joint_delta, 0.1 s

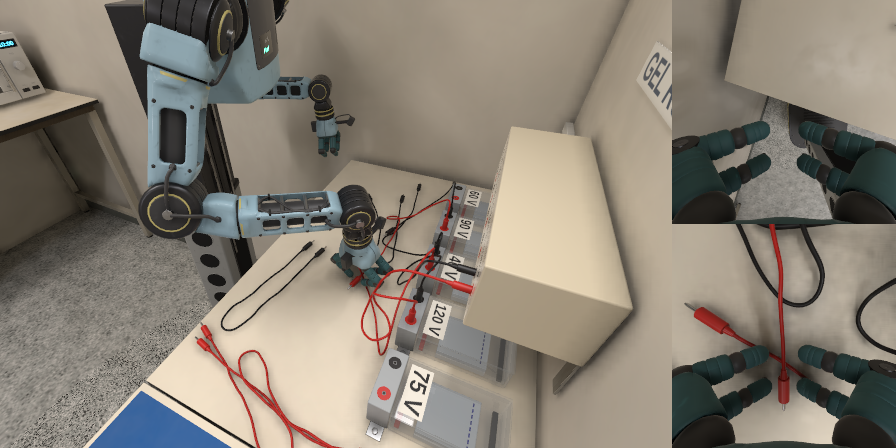R joints -19 23 -8 109 25 -79 49, 330 -240 0, 10 14 -99, 81 -58 0, 24, tips 19 -20 109, 19 20 109, -19 20 109, -19 -20 109. L joints -47 4 2 137 4 -82 88, 224 246 57, 14 -1 -99, -6 -100 0, 24, tips 19 20 109, 19 -20 109, -19 -20 109, -19 20 109. Torso joints 884. Base. Camera 312 -768 580, -6 78 -63, 100 7 -2

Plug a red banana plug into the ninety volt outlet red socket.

R501497497486497513497499t500500501i500500500m500500500r500500500 L500500499500499500501501t500500500i500500500m500499500r500500500 B500500500
